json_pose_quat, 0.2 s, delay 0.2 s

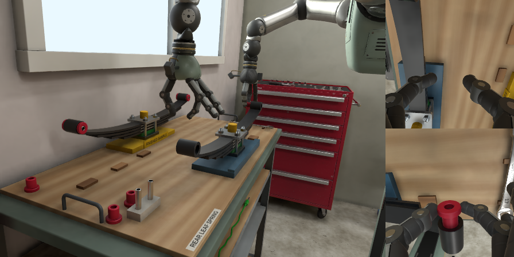R 470 -240 143, -3 13 -99, -1 -99 -13, 26, tips 0 -23 145, 23 78 145, 0 20 146, -23 78 145. L 509 313 191, 0 1 -100, 100 0 0, 33, tips 0 26 145, 23 -102 130, 0 -24 146, -23 -103 129. Base. Camera 183 967 343, 39 -88 -26, -91 -42 5
{"right": {"position": [0.470, -0.240, 0.143], "rotation": [0.067, -0.998, 0.003, 0.015], "gripper": 0.026, "thumb": [0.000, -0.023, 0.145], "index": [0.023, 0.078, 0.145], "middle": [0.000, 0.020, 0.146], "ring": [-0.023, 0.078, 0.145]}, "left": {"position": [0.509, 0.313, 0.191], "rotation": [0.004, -0.707, -0.707, -0.002], "gripper": 0.033, "thumb": [0.000, 0.026, 0.145], "index": [0.023, -0.102, 0.130], "middle": [0.000, -0.024, 0.146], "ring": [-0.023, -0.103, 0.129]}, "base": [0.000, 0.000, 0.000]}

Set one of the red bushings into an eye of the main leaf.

{"right": {"position": [0.469, -0.240, 0.143], "gripper": 0.033, "thumb": [0.000, -0.028, 0.145], "middle": [0.000, 0.025, 0.147]}, "left": {"position": [0.509, 0.313, 0.192], "thumb": [0.000, 0.027, 0.144], "index": [0.023, -0.103, 0.129], "middle": [0.000, -0.025, 0.146]}}
